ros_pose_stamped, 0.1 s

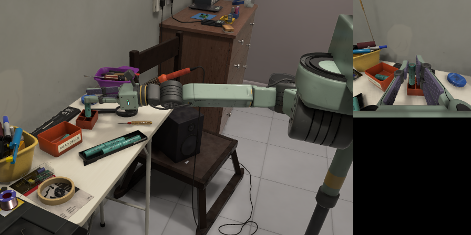R 822 -242 110, 98 17 -12, 17 -99 0, 17. Camera 407 605 586, 15 -85 -50, -98 -20 6
pose: {position: {x: 0.8216, y: -0.2419, z: 0.1103}, orientation: {x: -0.745, y: -0.062, z: -0.662, w: 0.057}}
gripper: {position: 0.0167}

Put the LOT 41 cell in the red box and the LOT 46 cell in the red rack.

pose: {position: {x: 0.8214, y: -0.2409, z: 0.1053}, orientation: {x: -0.747, y: -0.066, z: -0.659, w: 0.053}}
gripper: {position: 0.0000}
